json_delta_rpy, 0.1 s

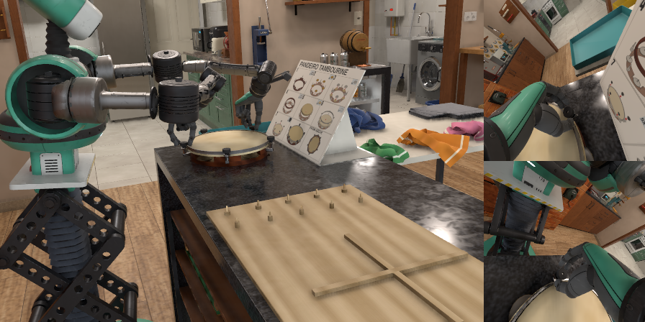R 346 81 66, -3 2 -100, -87 49 4, 28, tips 15 25 124, 24 68 126, 6 68 126, -10 40 66, -21 39 59. L 596 198 67, -1 4 -100, 43 -90 -4, 28, tips 15 -25 124, 24 -69 125, 6 -68 125, -10 -40 66, -21 -40 59. Base. Camera 258 -1365 444, 18 94 -30, 98 -20 -6

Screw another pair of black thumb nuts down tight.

{"right": {"position": {"x": 0.2, "y": -0.2, "z": 0.4}, "rotation": {"roll": 0.0, "pitch": 0.0, "yaw": -2.2}, "grip": 0.25, "thumb": {"thumb_x": 0.1, "thumb_y": -3.9, "thumb_z": -0.5}, "index": {"index_x": 0.1, "index_y": 1.5, "index_z": -0.4}, "middle": {"middle_x": 0.0, "middle_y": 1.5, "middle_z": -0.4}}, "left": {"rotation": {"roll": 0.0, "pitch": 0.0, "yaw": -2.2}, "grip": 0.15, "thumb": {"thumb_x": 0.0, "thumb_y": 1.4, "thumb_z": -0.5}, "index": {"index_x": -0.5, "index_y": -3.1, "index_z": 0.1}, "middle": {"middle_x": 0.0, "middle_y": -2.3, "middle_z": 0.1}}}
